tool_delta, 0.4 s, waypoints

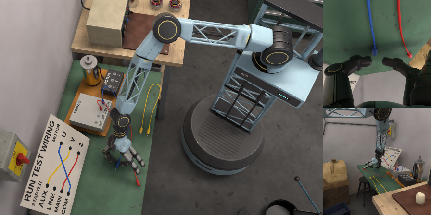R -116 1655 489, -5 84 -55, 93 -16 -34, 23, tips 0 -24 158, 30 125 157, 0 22 160, -30 124 157. Base. Camera 1690, 6 90 44, 100 -6 0

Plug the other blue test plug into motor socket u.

R514492522499499498499t500500500i500500500m500500500r500500500 B500500500
